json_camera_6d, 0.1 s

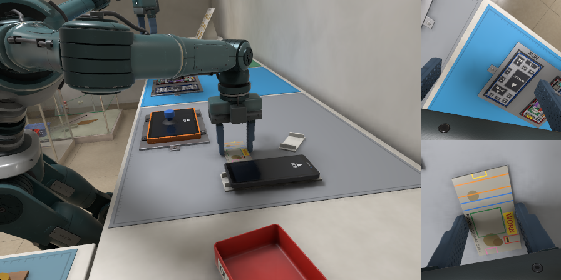R 58 17 696, 6 90 43, 99 -10 9, 55. L -208 -347 1015, 6 91 42, -46 -35 81, 110. Base. Camera 1179, -6 -91 -42
{"right": {"position": [0.058, 0.017, 0.696], "rotation": [-0.127, -0.420, 0.899, 0.990, -0.104, 0.092], "gripper": 0.055}, "left": {"position": [-0.208, -0.347, 1.015], "rotation": [-0.884, 0.243, -0.399, -0.463, -0.349, 0.815], "gripper": 0.110}, "base": [0.000, 0.000, 0.000]}

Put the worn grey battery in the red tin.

{"right": {"position": [0.057, -0.004, 0.686], "rotation": [-0.127, -0.420, 0.899, 0.990, -0.105, 0.091], "gripper": 0.047}, "left": {"position": [-0.208, -0.347, 1.015], "rotation": [-0.884, 0.243, -0.399, -0.463, -0.349, 0.815], "gripper": 0.110}, "base": [0.000, 0.000, 0.000]}
